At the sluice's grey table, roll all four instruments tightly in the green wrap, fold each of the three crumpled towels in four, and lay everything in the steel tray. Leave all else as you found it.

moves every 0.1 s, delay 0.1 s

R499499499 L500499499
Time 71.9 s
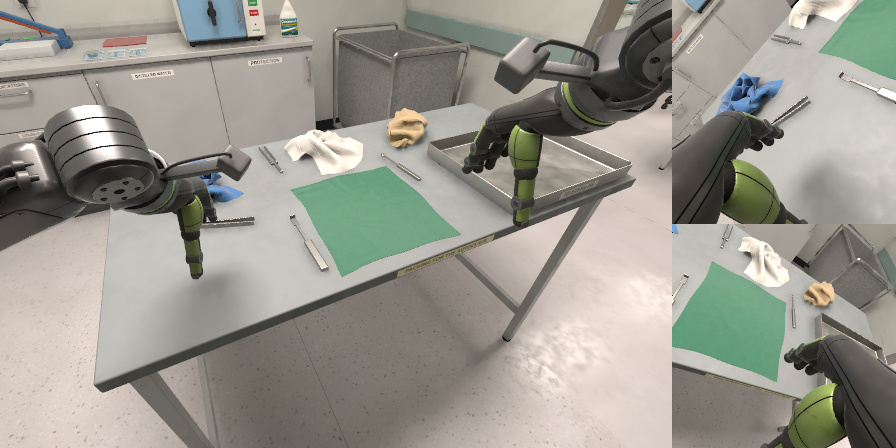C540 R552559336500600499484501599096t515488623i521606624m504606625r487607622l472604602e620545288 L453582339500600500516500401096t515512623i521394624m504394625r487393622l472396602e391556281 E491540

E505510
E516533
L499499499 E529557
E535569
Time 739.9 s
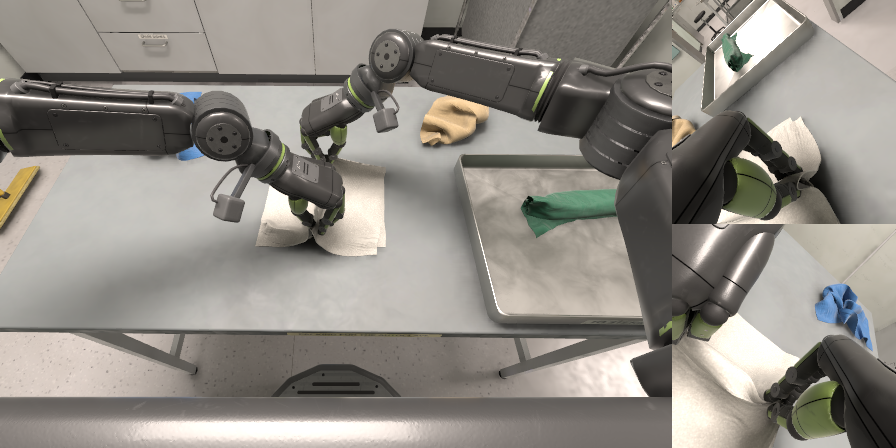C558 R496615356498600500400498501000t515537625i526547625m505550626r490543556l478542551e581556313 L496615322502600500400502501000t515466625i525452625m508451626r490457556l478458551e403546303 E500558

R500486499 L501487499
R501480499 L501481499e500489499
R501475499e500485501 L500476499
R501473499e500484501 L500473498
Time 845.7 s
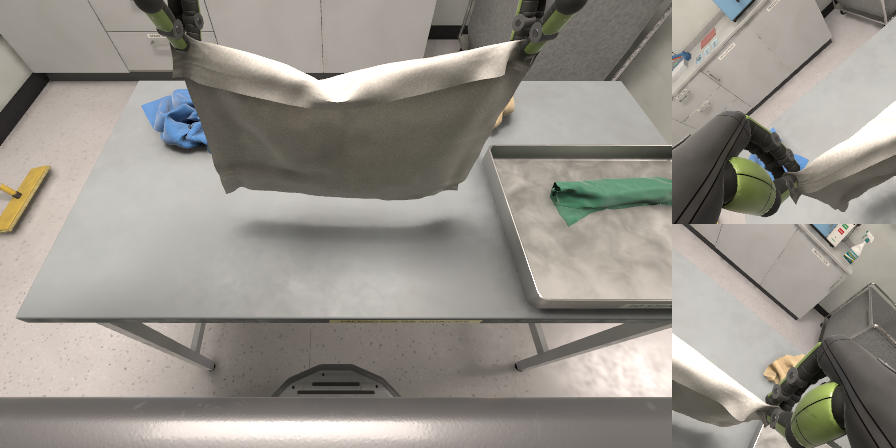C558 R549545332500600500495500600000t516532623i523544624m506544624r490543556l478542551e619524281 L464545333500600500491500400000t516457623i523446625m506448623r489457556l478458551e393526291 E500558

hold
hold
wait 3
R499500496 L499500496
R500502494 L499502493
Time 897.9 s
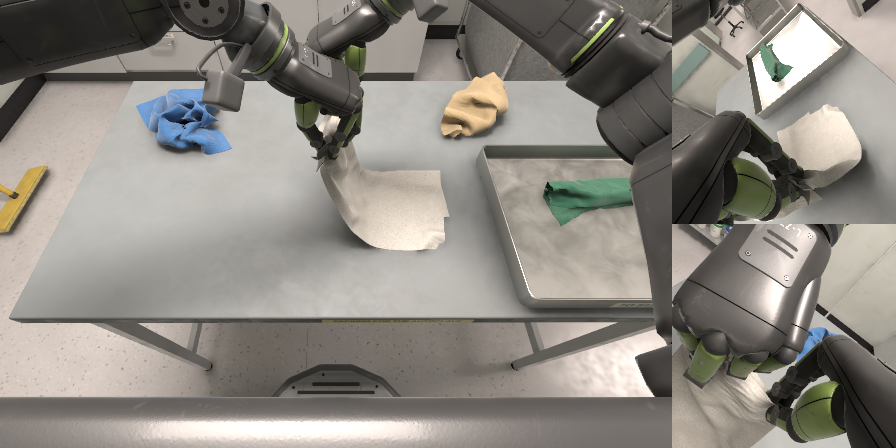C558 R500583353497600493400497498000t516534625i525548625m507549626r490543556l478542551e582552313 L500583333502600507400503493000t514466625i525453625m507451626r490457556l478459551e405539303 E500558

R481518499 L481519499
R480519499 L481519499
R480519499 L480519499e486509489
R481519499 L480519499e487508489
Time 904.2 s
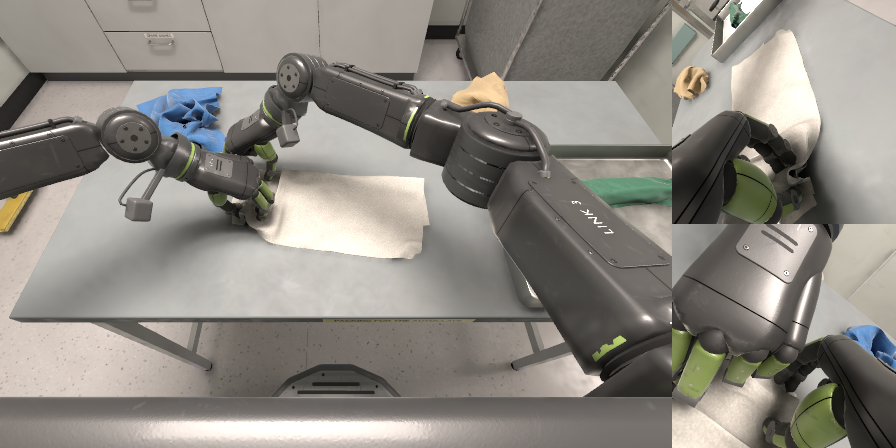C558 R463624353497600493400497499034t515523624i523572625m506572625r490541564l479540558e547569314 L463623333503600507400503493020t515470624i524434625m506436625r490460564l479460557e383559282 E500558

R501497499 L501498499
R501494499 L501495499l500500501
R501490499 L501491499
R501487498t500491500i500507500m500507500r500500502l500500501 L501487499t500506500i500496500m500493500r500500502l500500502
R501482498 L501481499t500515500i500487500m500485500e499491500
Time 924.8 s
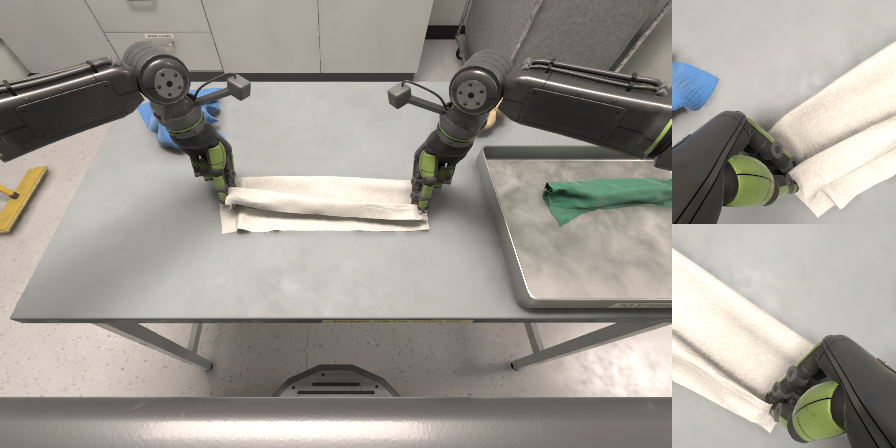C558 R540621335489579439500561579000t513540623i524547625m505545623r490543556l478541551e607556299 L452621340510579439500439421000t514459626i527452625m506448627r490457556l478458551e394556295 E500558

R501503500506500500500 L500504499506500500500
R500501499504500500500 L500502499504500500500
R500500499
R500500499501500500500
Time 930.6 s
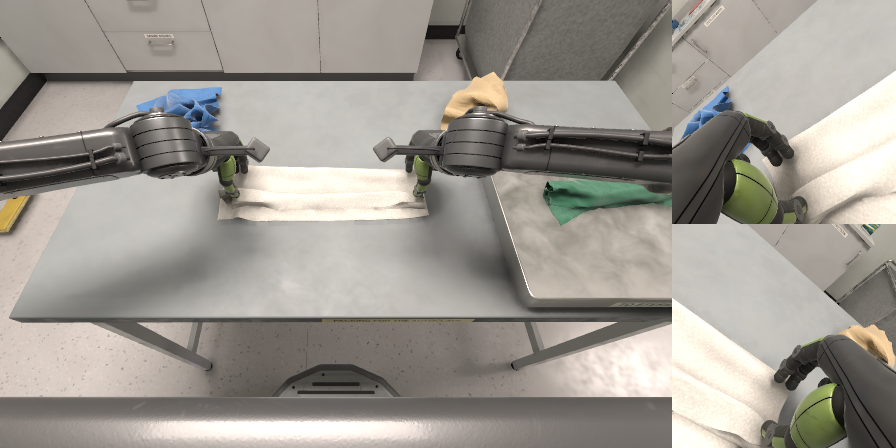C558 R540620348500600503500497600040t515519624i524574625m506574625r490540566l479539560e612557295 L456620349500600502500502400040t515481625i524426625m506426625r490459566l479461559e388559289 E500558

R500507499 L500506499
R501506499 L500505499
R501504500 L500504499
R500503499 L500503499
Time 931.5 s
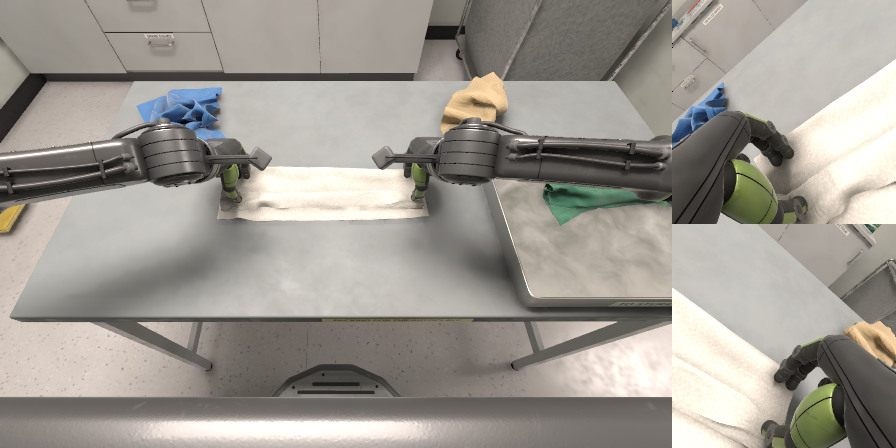C558 R540623348500600503500497600040t515520624i524574625m506574625r490540566l479539560e611559296 L456623349500600502500502400040t515480624i524426625m506426625r490459566l479461559e388561289 E500558

hold
R500501497t500490500i500509500m500509500 L500501498t499510500i500491500m500492500
R500501496t500479500i500517500m500517500 L500501497t499521499i500483500m500483500
R500502495t501476499 L500501495t500524499
R501502495t501478499i500511500m500509500 L500501494t500521498m500490500
R501502495t500484498i500510499 L500500495t501513498
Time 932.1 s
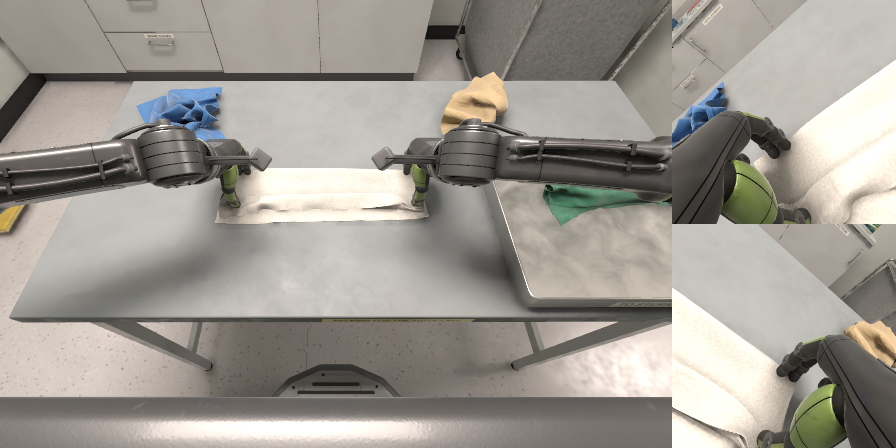C558 R539623347499600503500497600065t515506625i523584626m506589625r490540566l479539560e611559295 L456623348500600502500502400069t514496624i524411625m506412625r490459566l479461559e388561289 E500558

R501501495i500509499 L500499496
R501501496t500495499i500508499 L500499496t500500501i500501500m500501500
R501501496t500505501i500499500m500498500r500500499l500500499 L500499496t500489502i500504500m500503500r500500499l500500499
R501500495t500514502i500494500m500495500r500500497l500500497 L500499496t500481503i500506501m500506500r500500497l500500497
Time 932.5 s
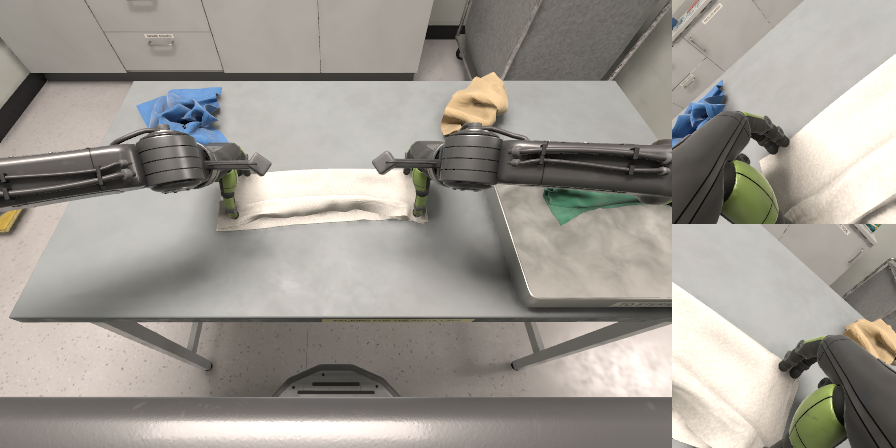C558 R539624346499600502500498600083t515494623i523591625m506591625r490540566l479539560e612559295 L456624346500600502500502400084t515508623i524409625m506409625r490459566l479461559e387561288 E500558

R501501495t500520502i500490501m500492500l501500497 L500499496t500477501i499508500m500508499l501500497
R500501496t500519501i500491500m500492499r500500497 L501500496t500483500r500500497
R500501497t500512500r500500497l501501497 L501501497t500491500m500504500r500500497l501499498
R501502498t501506500m500497500r500500497 Lt500496500i500505500m500505501l501500498
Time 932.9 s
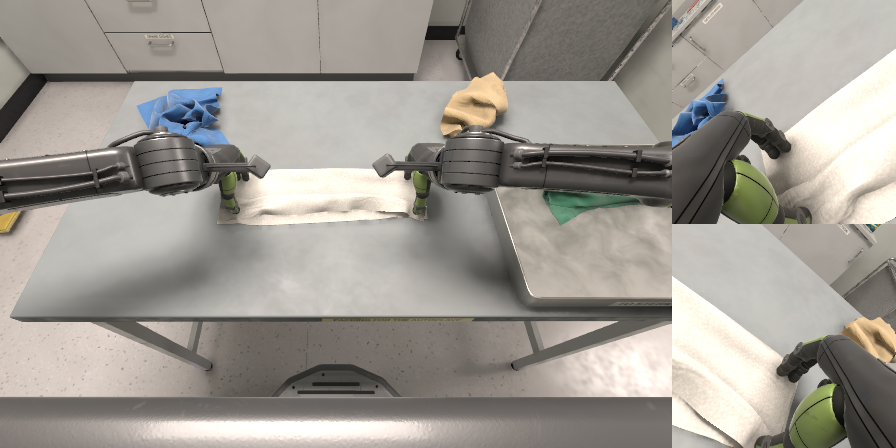C558 R540623345500600502500498600060t515508625i523582626m506584625r490540563l479539557e612560295 L456623345500600502500502400056t515488625i523417625m506417624r490459563l479461557e387561288 E500558

Rt501502499i500497499m500497500r500500497 Lt501498500r500500497l500500498
Ri500497500l500500498 Lt501499500r500499498l500499498
Ri500497500m500498500r500501499l500501499 Li501503500m500502500l500499499
Rm500498501 Lm500502500r500499501l500500501
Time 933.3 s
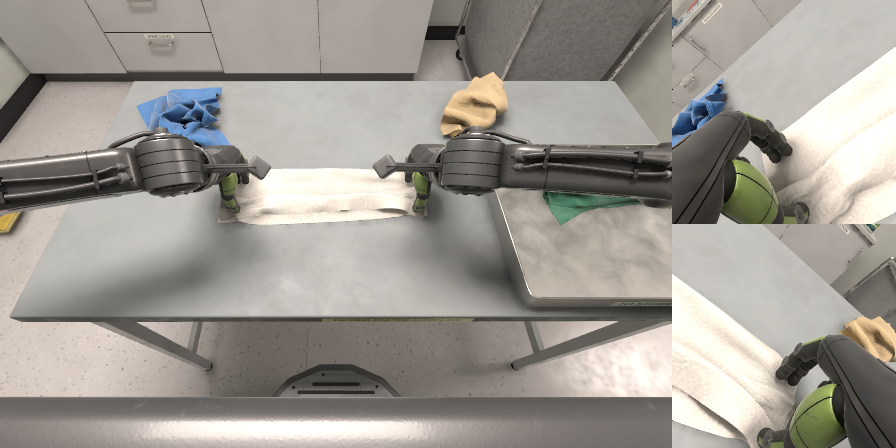C558 R540623344500600502500498600052t515512624i523578625m506580624r490540560l479540554e612560295 L456623345500600502500502400049t515486625i523422625m506421625r490459560l479460554e387561288 E500558

Ri500498500r499501501l500500501 Lr500500502l500501502
R500500499t500501500r499500502l500499502 L500500499i500501500r500501503l500501503
R500496499m500499500r500500503l500499503 L500495499m500501500
R500490499i500499500m500499500r500500503e500492501 L500490500i500501500r500500502
R500486499t500501500 L500486500t500499500m500501500l500500501
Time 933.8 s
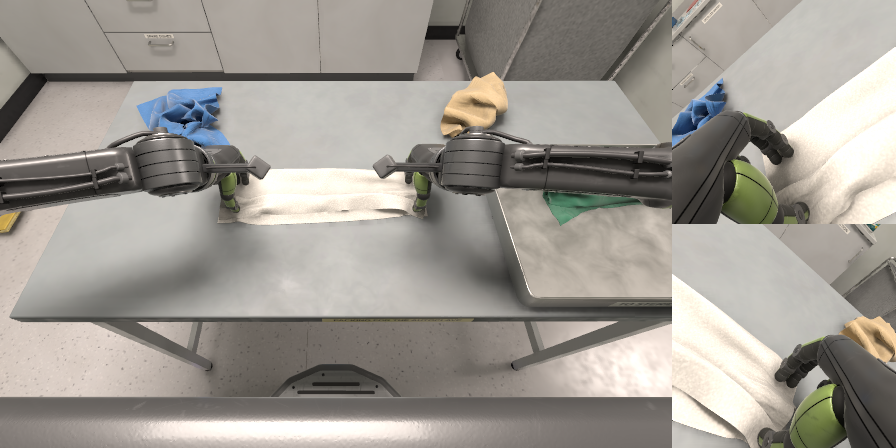C558 R540623344500600502500498600050t515512624i523576625m506578625r490541562l478540556e612559294 L456623345500600502500502400047t515486625i524424625m506423625r490460562l479461556e387561287 E500558

R500485499t500498500i500508500m500506500r500500502l500500502 L500486499t500509500i500487500m500488500r500500502l500500502
R500486499t500489500i500516500m500514500r500500502 L500486499t500512500i500484500m500485500
R500485499r500500502 L501486500r499500502l500500502
R500486499t500492500l501500501 L500486500e501490502
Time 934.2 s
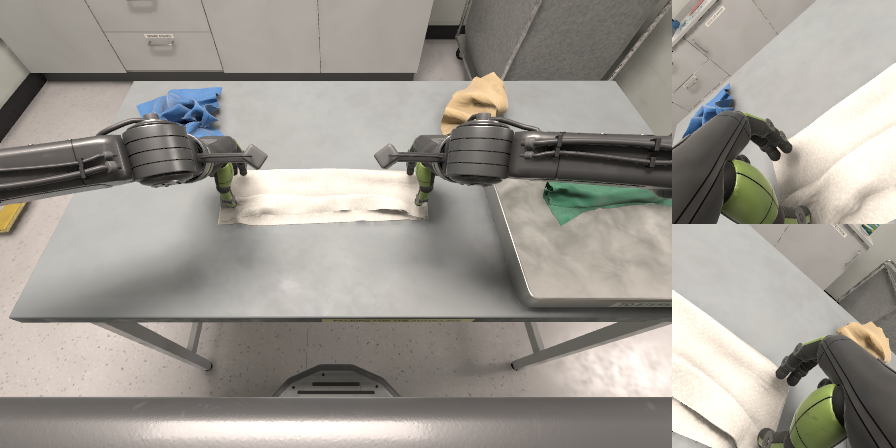C558 R540617344500600503500497600058t515510624i523583625m506583626r490541564l478540558e613556294 L456617345500600503500503400063t515492625i524414626m506414625r491459564l478461558e386559287 E500558

R500487500 L500487499r500500502e500491501
R500491499 L500492499
R500496499l500499501 Ll501500500
hold
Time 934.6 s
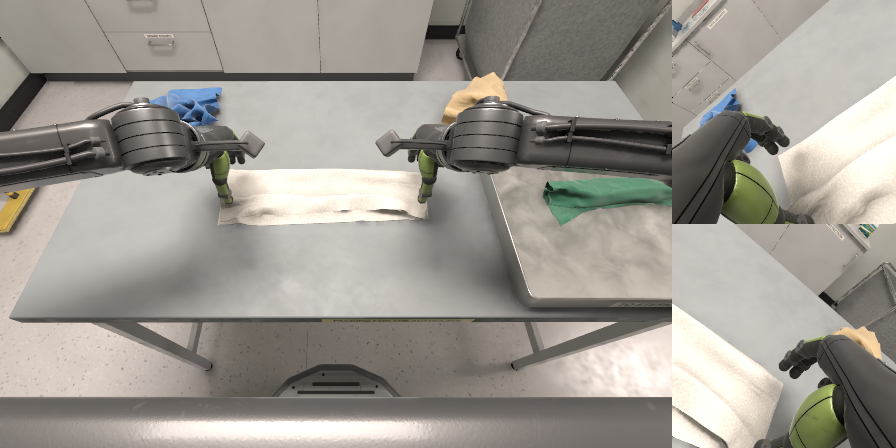C558 R540613344500600503500497600074t515502624i523591625m506591625r490541565l479540559e613554294 L456613345500600503500503400073t515498625i524409625m506409625r490459566l478461559e386556287 E500558

hold
R498499500500498500500t500507500i500493500m500494500 L500499499500501500500t500496500i500506500m500506500
R495498501500496500500t500513500i500487500m500488500 L500498498500504500500t500490500i500512500m500512500
R489497503500493500500t500513500m500488500 L500498497500507500500t500490500i500512500m500512500
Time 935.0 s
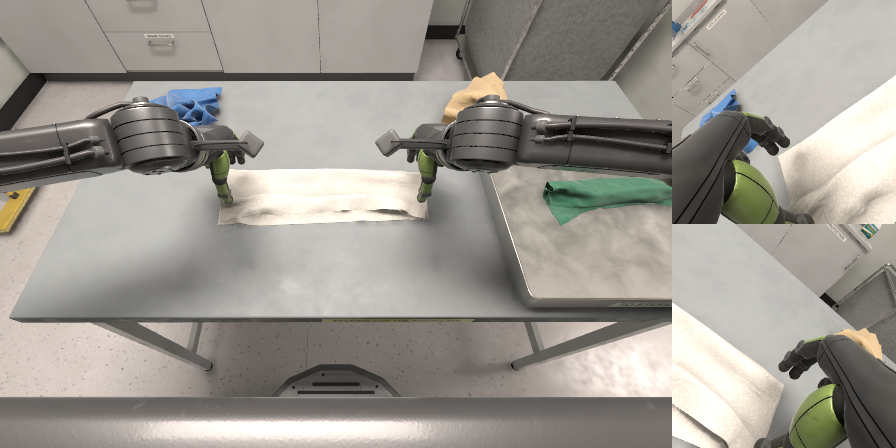C558 R539612344500600503498497600068t515505624i523587625m506588625r490541566l479539560e613554294 L456613345500600502498502400068t515496625i524412625m506412625r490459566l479461559e386556287 E500558

R484496504500489500500t500505500i500498500m500498500l500500499 L500498495500510501500t500490500i500505500m500505500
R480495505500486500500t500513499i500494500m500495499r500500498l500501498 L500498494500513501500t500497500i500503500m500503500
R478494506500485500500t500502500i500498500m500497499r500499500l501500500 L500497494500515500500t500498500
R477493507500485500500t501511498i500492499m500491498r500500499l501500499 L500497494500516500500i500502500m500502500r500500499
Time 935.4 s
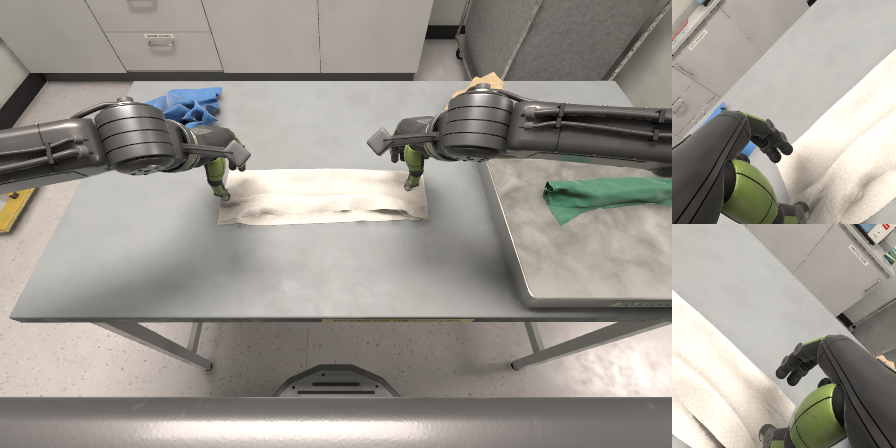C558 R532611346499600502481498598045t515519624i523578625m506579625r490541565l478539559e611553297 L456612343500600502482502402050t515486625i524421626m506421625r490459566l479461559e384555284 E500558

R477493507500484500500t500496500i500501500m500500501r500500502l500500501e488493510 L499497494500516500500t500491499i499506499m500505499r500500498l500500499
R476493506500484500500m500502501r500500501 L500497494500517500500t500497500i500502500m500502500r500500499l500501500
R477494506500484500500l500500501 L500497494500516500500t499500500i500499500m500499500
R477494507500484500500 L500498494499516500500r500500501l500500501
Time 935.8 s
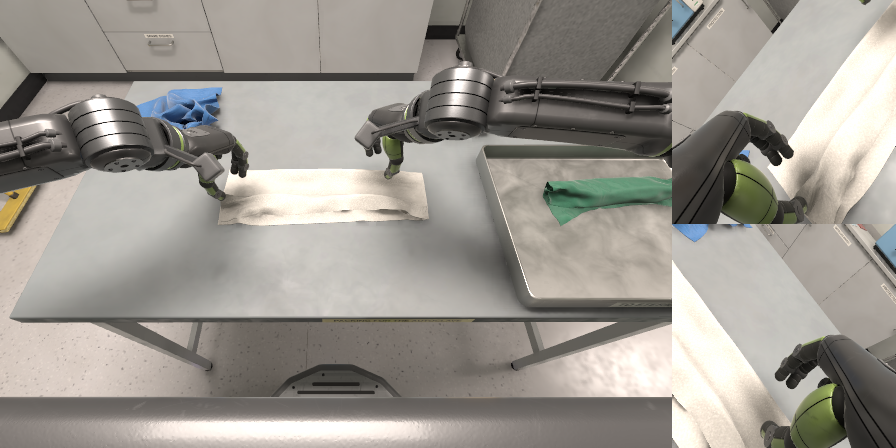C558 R521609350500600501458499591045t515518624i523577625m506577625r490540566l478539559e605551301 L456611341500600502458502409041t515481624i523425625m506425625r490459565l479461559e380554279 E500558

R477494507500484500500 L500498494499516500500t500502500
R477494506500484500500 L500497494500516500500
R477494506500484500500 L500497494500516500500
R476495506500484500500 L501498494500516500500
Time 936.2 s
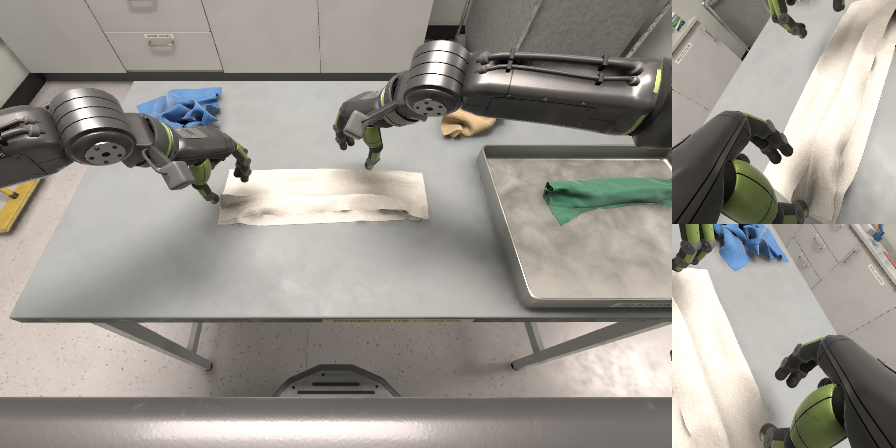C558 R511607353500600501437500578047t515516624i523578625m506578625r490540566l479539560e599549305 L456611339500600501437501422046t515484625i524423625m506422625r490459566l479461560e379553276 E500558

R475496505500484501500e480497511 L501499495500516500500e499500499
R473499503499484501500 L501500495500516501500e500497501
R471502502499484501500 L501500495501515501500e501497502
R468505500499484501500 L502501496502515500500
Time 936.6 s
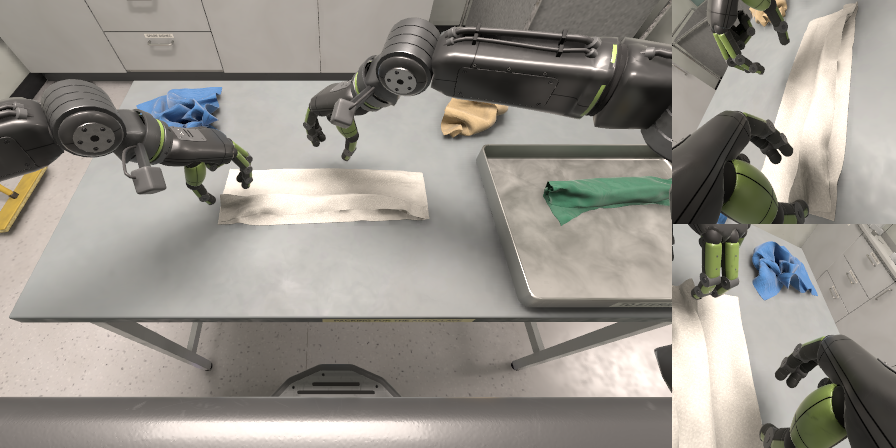C558 R499606355499600499420500560047t515516624i523578625m506578625r490540566l479539560e590548310 L456611337500600501421501439046t515484625i524423625m506422625r490459566l479461560e378552275 E500558

R467506499500484501500 L503503496502514500500
R467506498500484501500 L503502496502514500500
R467507499499484501500 L503503497502514500500
R467508499499484501500 L503503497502514500500
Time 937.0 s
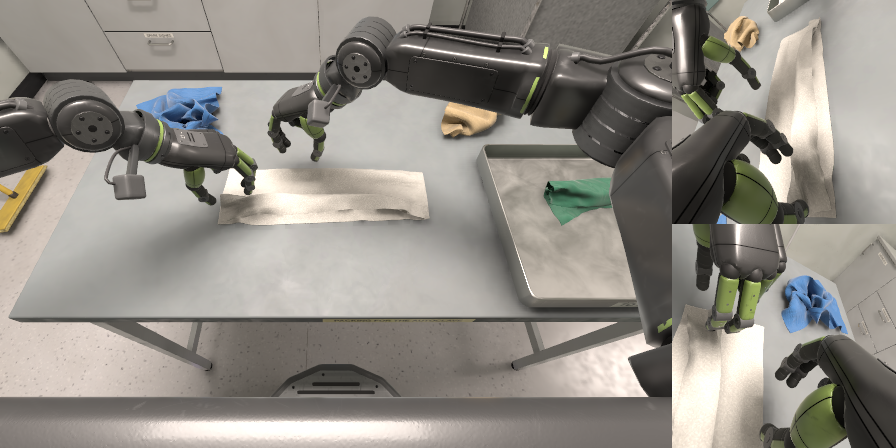C558 R484609355499600497408500539047t515516624i523578625m506578625r490540566l479539560e578553314 L457612335501600504409502458046t515484625i524423625m506422625r490459566l479461560e379552276 E500558

R467507498499484502500 L503503496501514500500
R467507498499484502500 L503502496502514500500
R468507499500484501500 L503503496502514500500
R471506499500486501500 L502503497502513500500
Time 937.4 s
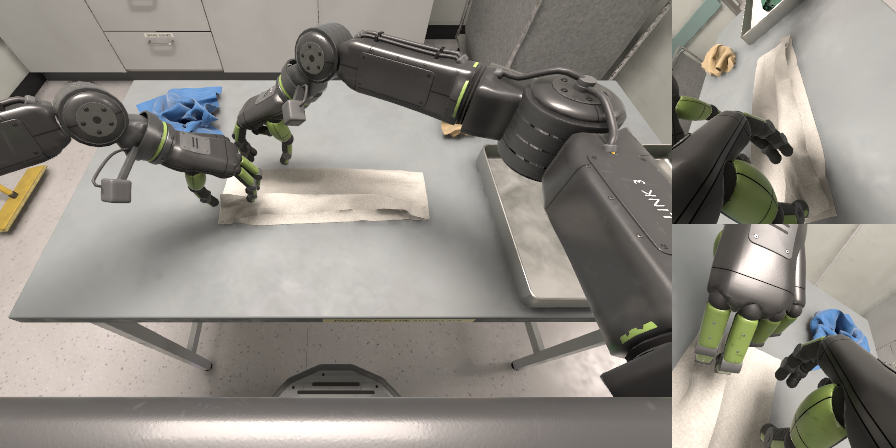C558 R469612355498600494401498515047t515516624i523578625m506578625r490540566l479539560e561560316 L458614334502600506403503478046t515484625i524423625m506422625r490459566l479461560e380554277 E500558

R476504498500488501500 L502502498501511500500
R483503498500492501500 L502501498501507501500
R490501499500495501500 L502500498501504501500
R497500499
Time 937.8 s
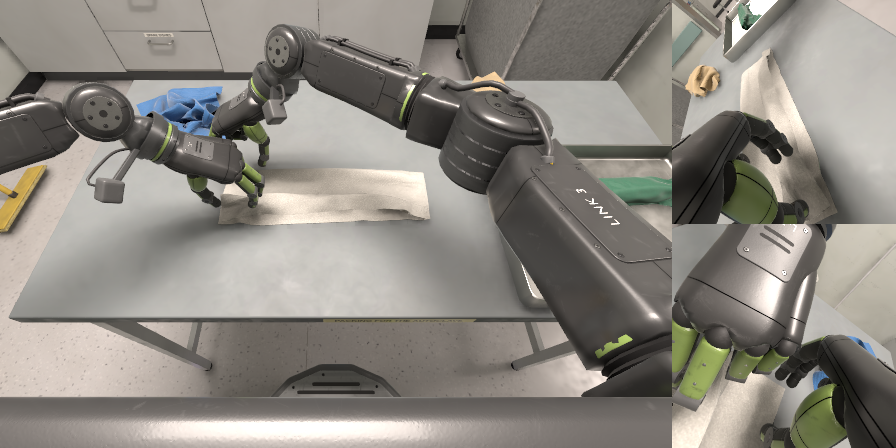C558 R460615354497600493400497500047t515516624i523578625m506578625r490540566l479539560e545563314 L458615334502600507400503492046t515484625i524423625m506422625r490459566l479461560e381555279 E500558

L501498499500501500500
R501499499
L501499499
hold
hold
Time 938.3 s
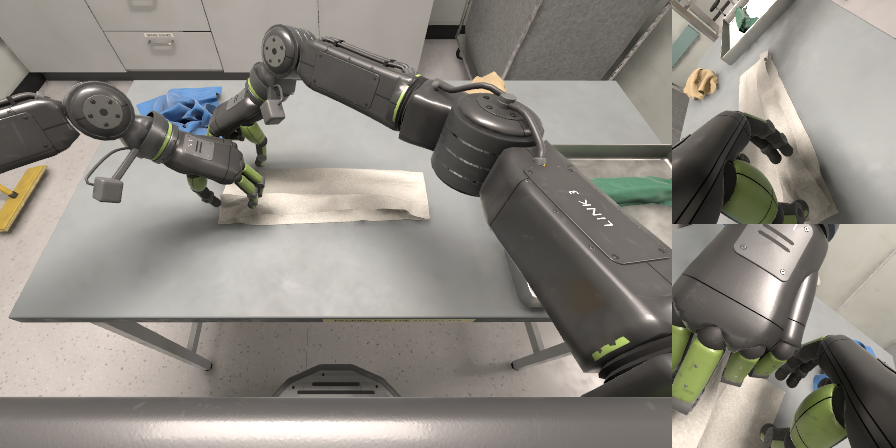C558 R459615355497600493400497499047t515516624i523578625m506578625r490540566l479539560e543563314 L458615334503600507400503493046t515484625i524423625m506422625r490459566l479461560e381555279 E500558

R502498498
Re499496501 L502499499
hold
hold
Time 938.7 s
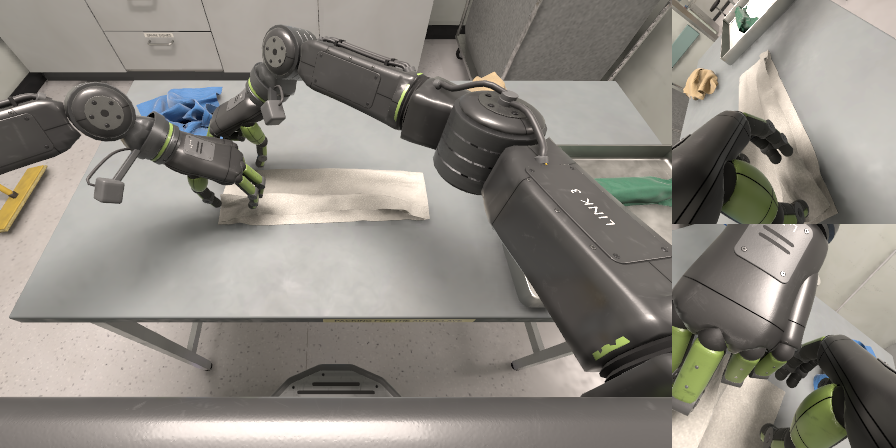C558 R459615354497600493400497499047t515516624i523578625m506578625r490540566l479539560e544563314 L458615334503600507400503493046t515484625i524423625m506422625r490459566l479461560e381556279 E500558

hold
R506498499 L506498499
R512498499500500500500 L512497499
R522497499499500500500 L522496500501500500500e508496513
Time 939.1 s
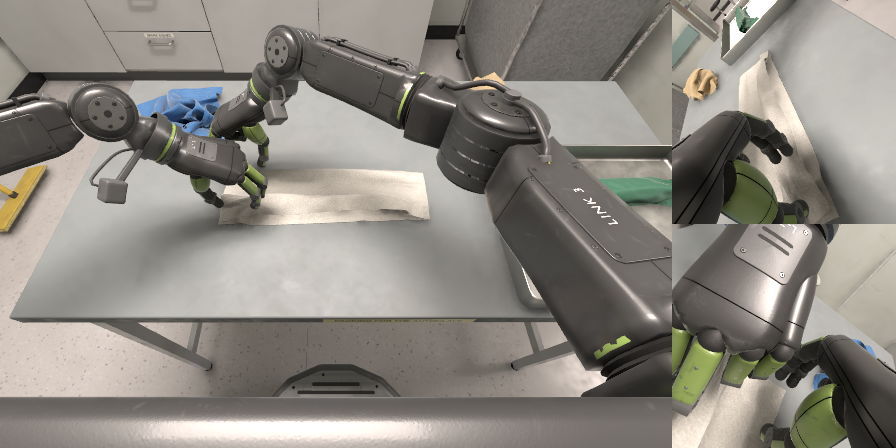C558 R461615354497600493400497499047t515516624i523578625m506578625r490540566l479539560e545563315 L460615334503600507400503493046t515484625i524423625m506422625r490459566l479461560e382556280 E500558

R531495499 L530496500
R539494500499500500500 L538495499501500500500
R543493500e537496501 L543494500
R545495499498500500500 L545494500502500500500
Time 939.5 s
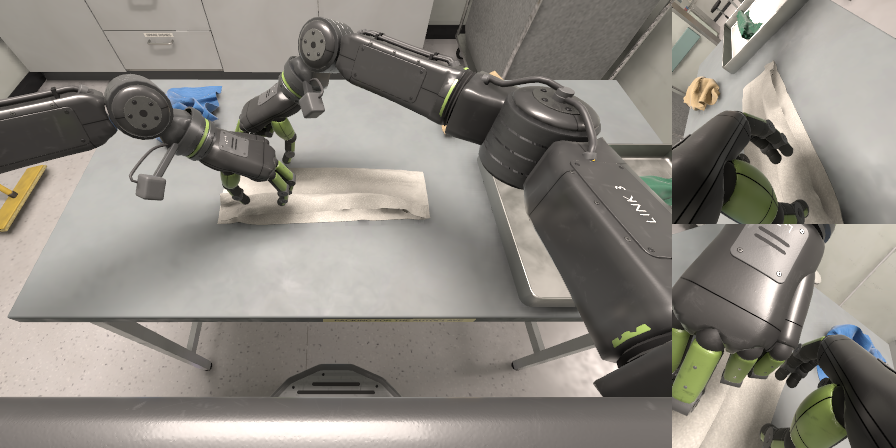C558 R474613355497600492400497499047t515516624i523578625m506578625r490540566l479539560e557563316 L474613334503600508400503493046t515484625i524423625m506422625r490459566l479461560e387554287 E500558

R545495500 L545495500
R545497499 L545497500
R545497499 L545497500501500500500
R545499499499500500500e532500492 L545499500
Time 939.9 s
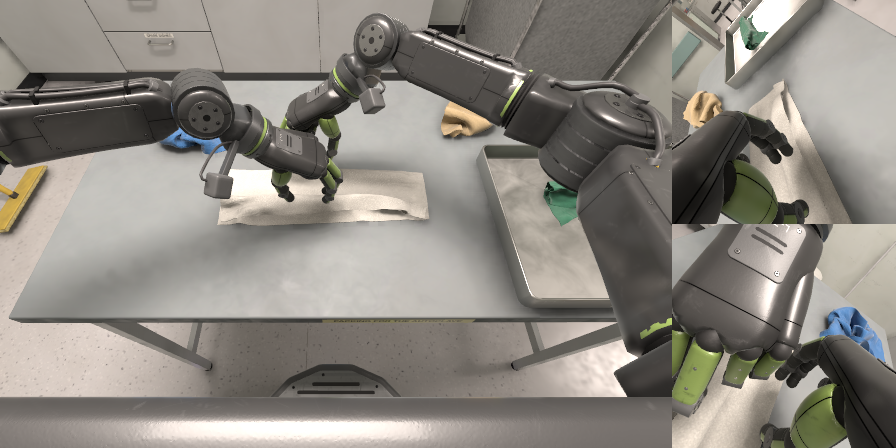C558 R493612355497600491400497499047t515516624i523578625m506578625r490540566l479539560e574563314 L493612335502599510400503493046t515484625i524423625m506422625r490459566l479461560e398553299 E500558

R546501498e531500490 L545501500e535499524
R545502498e530501489 L545502500e538499520
R545503498e528502488 L545502500e539501518
R545504498e526502487 L544503500e540503517
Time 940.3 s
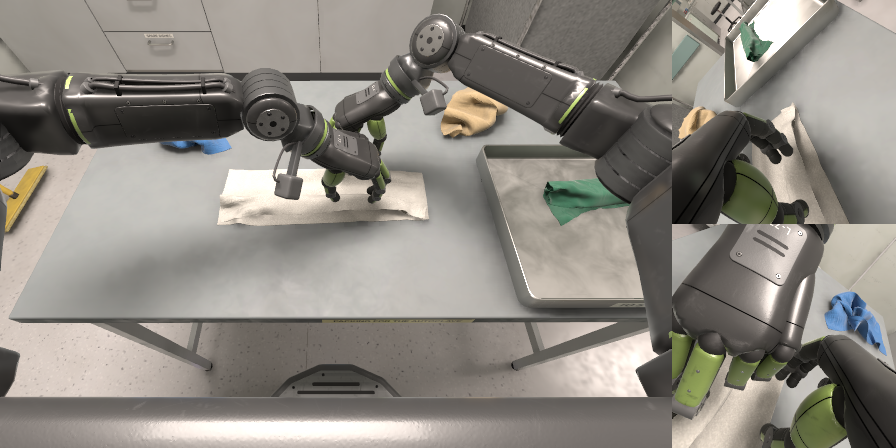C558 R510612354497599490400497499047t515516624i523578625m506578625r490540566l479539560e588563309 L510613335502599510400503493046t515484625i524423625m506422625r490459566l479461560e414553309 E500558

R543503499 L543503500
R538502499 L538502500
R532501499 L532501500
R523501498 L522501499
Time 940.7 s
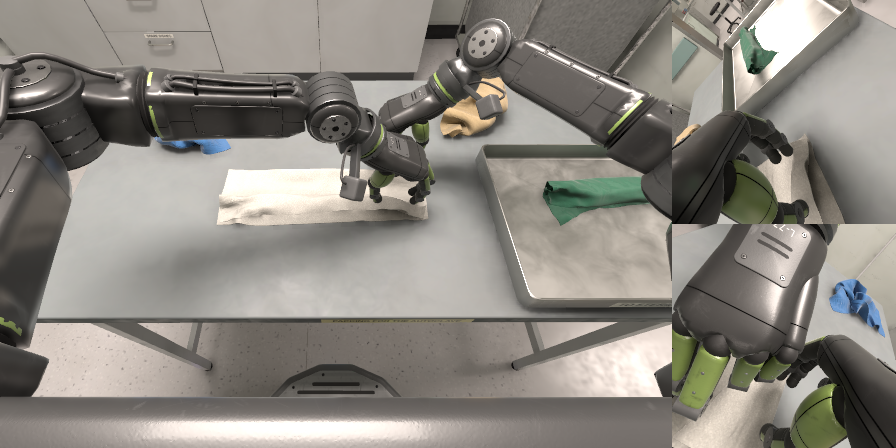C558 R530614354497599490400496499047t515516624i523578625m506578625r490540566l479539560e599564303 L530614336502599510400503493046t515484625i524423625m506422625r490459566l479461560e430554315 E500558

R513501499 L513500499
R505499499 L505499499
L500499499
hold
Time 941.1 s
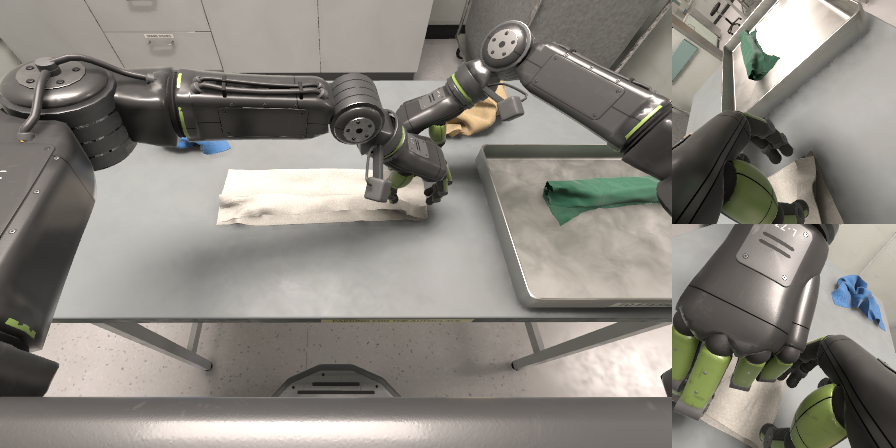C558 R536615354497599489400497499047t515516624i523578625m506578625r490540566l479539560e603565300 L535615336502599511400503493046t515484625i524422625m506422625r490459566l479461560e437555316 E500558

R499499499
hold
hold
R498499499 L498499499
R497499499
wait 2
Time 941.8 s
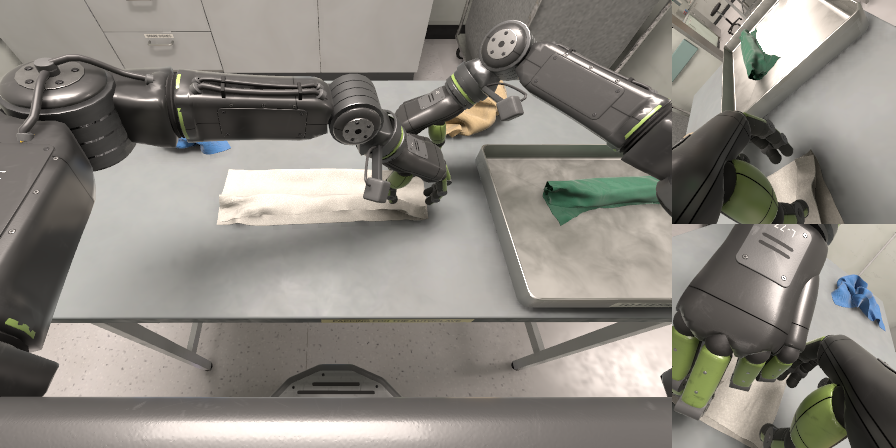C558 R536615354497599489400497499047t515516624i523578625m506578625r490540566l479539560e602565301 L535615336502599511400503493046t515484625i524422625m506422625r490459566l479461560e437555316 E500558

R499499499
hold
R499500499 L498500500
R498502500 L498501501
R497505500 L498504501500501500500
R497507500 L497507502500502500500
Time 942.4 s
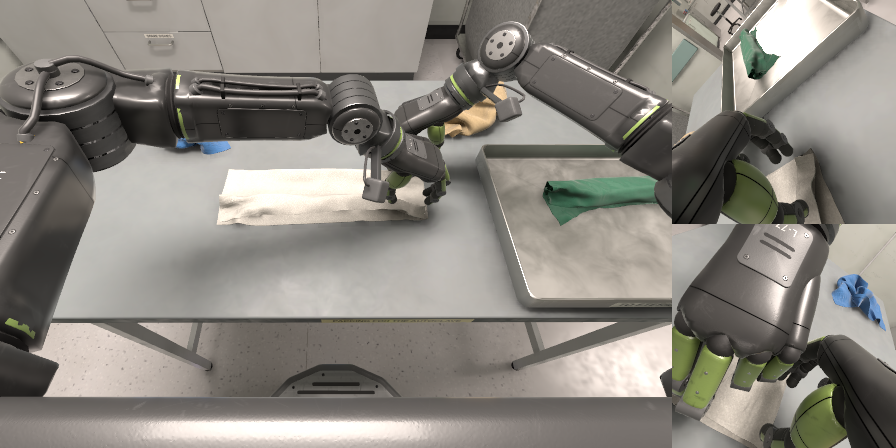C558 R535616354497599489400497499047t515516624i523578625m506578625r490540566l479539560e602565301 L535616336502599511400503493046t515484625i524422625m506422625r490459566l479461560e437556316 E500558

R497509500 L497509502500502500500
R497509500 L498509501
R498508500 L499508500500501500500
R499506500 L499506500e501500500
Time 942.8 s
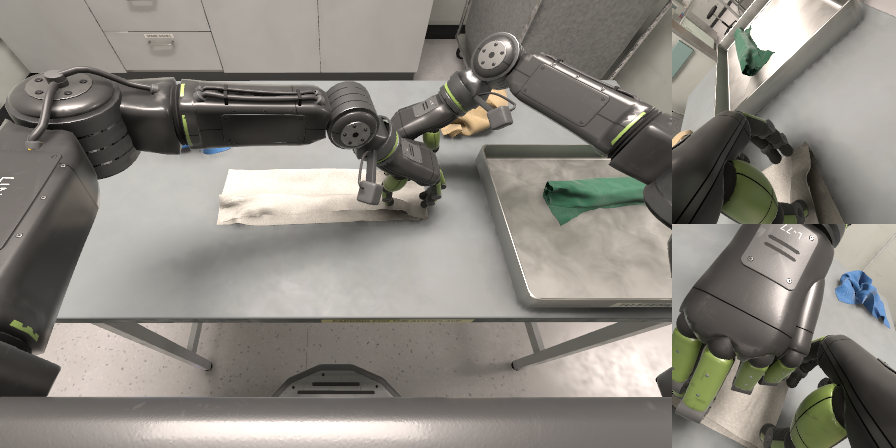C558 R534620355497599489400497499047t515516624i523578625m506578625r490540566l479539560e601567301 L534620337502599510400503496046t515484625i524422625m506422625r490459566l479461560e437558316 E500558

R499504499e498499502 L499504499e501500500
R499502499 L499502499
R499501499 L499501499
R499503499 L499502499
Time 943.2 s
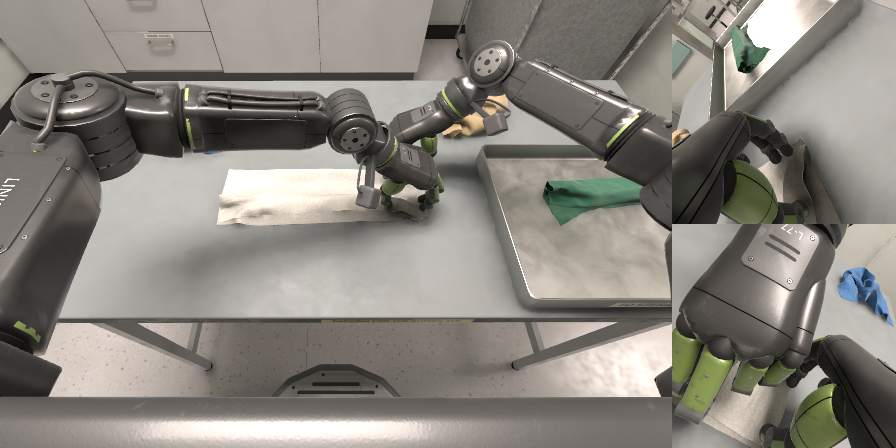C558 R534622355497599489400497499047t515516624i523578625m506578625r490540566l479539560e600567301 L534622338502599510400503496046t515484625i524422625m506422625r490459566l479461560e437559316 E500558

R499503499 L499503499
R499503499 L499503499
R499502499 L499503498
Rt500500501
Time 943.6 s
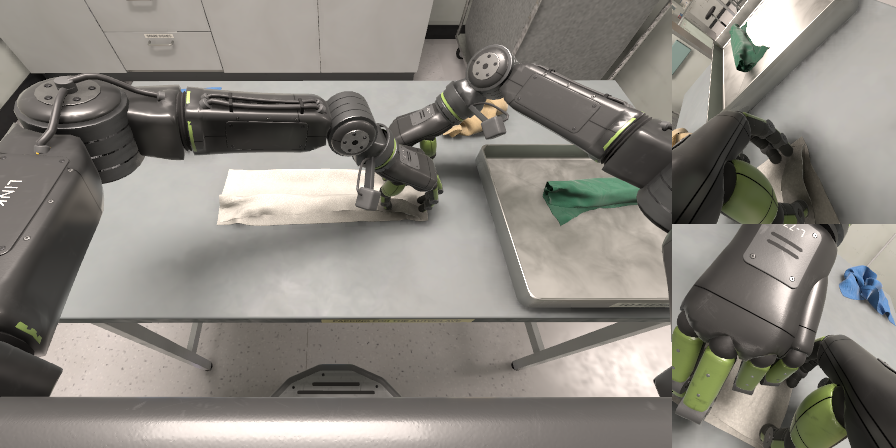C558 R534624355497599489400497499047t515516624i523578625m506578625r490540566l479539560e600568301 L534623338502599510400503497047t515484625i524423625m506422625r490459566l479461560e437560316 E500558

hold
Lt501500500
Li500499500
Rt499505500i500495500m500495500 Lt501494500i500505500m500505500
Lt501495500
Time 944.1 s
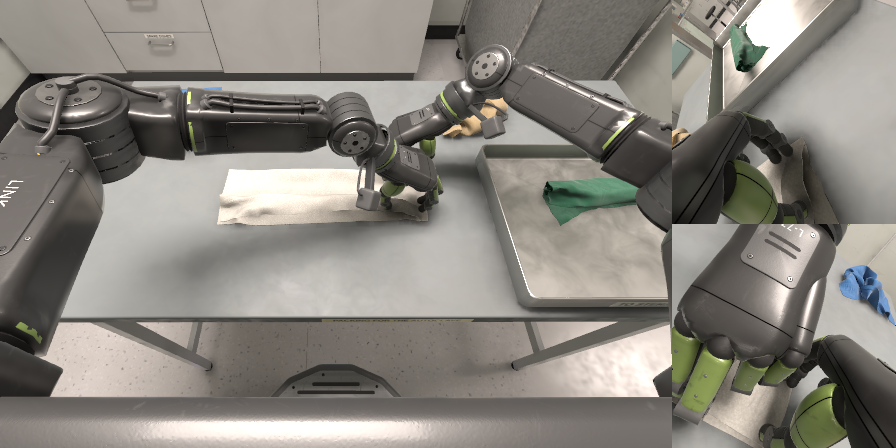C558 R534624355497599490400497499047t516516625i523578625m506578625r490540566l479539560e600568302 L534623338502599511400503496047t514484624i523423625m506422625r490459566l479461560e438560316 E500558

Ri500495500m500495500 Lm500505500
Rt500505500i500495500m500495500 Lt501495500i500505500m500505500
Rt500505500m500495500 Lm500505500
Rt500505500i500495500m500495500 Lt500495500i500505500m500505500
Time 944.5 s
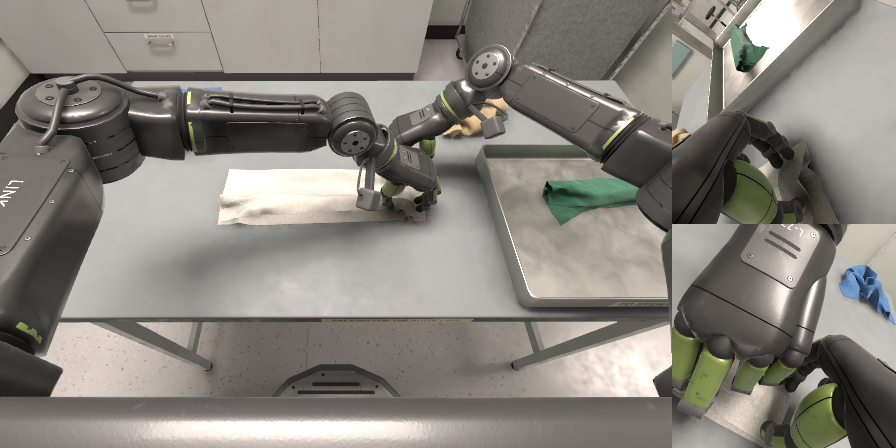C558 R534624355497599490400497499036t515520625i523571625m506571625r490540566l479539560e600568302 L534623338502599511400503497037t515480625i523428625m506429625r490459566l479461560e438560316 E500558

Rt500506500i500495500m500495500 Lt500495500i500505500m500505500
Rt499506500i500495500m500495500 Lt500495500i500505500m500505500
Rt499506500i500495500m500495500 Lt501495500i500505500m500505500
Rt499506499i500495500m500495500 Lt501494500i500505500m500505500
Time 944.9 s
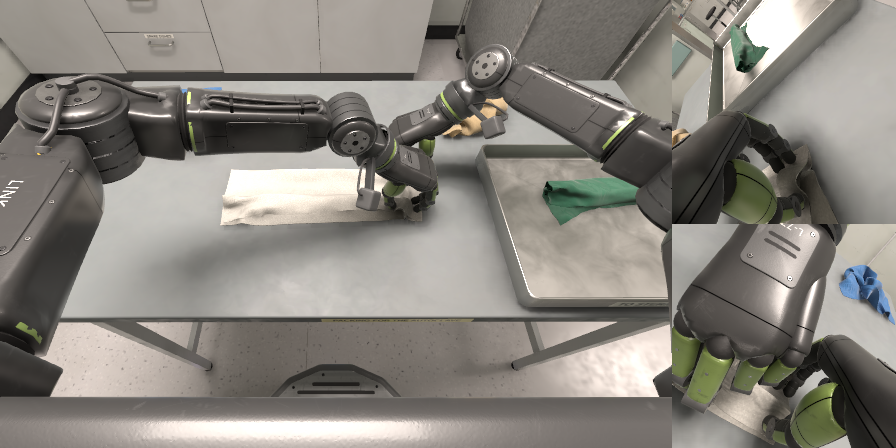C558 R534624355497599490400497499025t516525625i523565625m506565625r490540566l479539560e600568302 L534623338503599511400503497027t514476625i523433625m506435625r490459566l479461560e438560316 E500558

Rt500506499i500495500m500495500 Lt501494500i500505500m500505500
Rt500506500i500495500m500495500 Lt501494500i500505500m500505500
Ri500495500m500495500 Lt501494500i500505500m500505500
Rt500504500i500495500m500495500 Lt501493500i500505500m500505500
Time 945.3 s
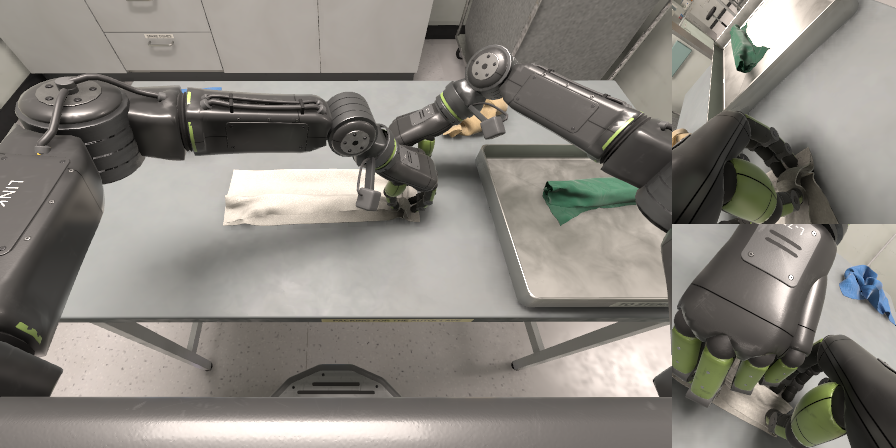C558 R534624355497599489400497499012t516532624i523559625m506559626r490540566l479539560e600568302 L534623338503599511400503497017t514471625i523438626m506441626r490459566l479461560e438560316 E500558

Rt499505500i500495500m500495500 Lt501493500i500506500m500506500
Rt499506500i500494500m500494500 Lt501492499i500506499m500506499
Ri500494500m500494500 L498503499t500491499i500507499m500506499
Rt499507499i500493499m500494499 Lt500495499i500507499m500506499
